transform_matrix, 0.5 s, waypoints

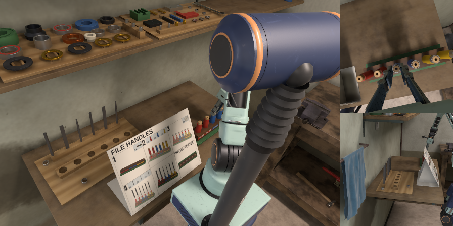R 385 -367 134, 26 3 -96, 11 -99 0, 24. Base. Camera -199 480 942, 57 -50 -65, -60 -80 9
matrix: 0.959 0.108 0.262 0.385 0.104 -0.994 0.029 -0.367 0.264 -0.001 -0.965 0.134; gripper: 0.024
base: 0.000 0.000 0.000

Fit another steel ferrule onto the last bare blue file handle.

matrix: 0.961 0.109 0.253 0.385 0.104 -0.994 0.033 -0.366 0.255 -0.006 -0.967 0.143; gripper: 0.000
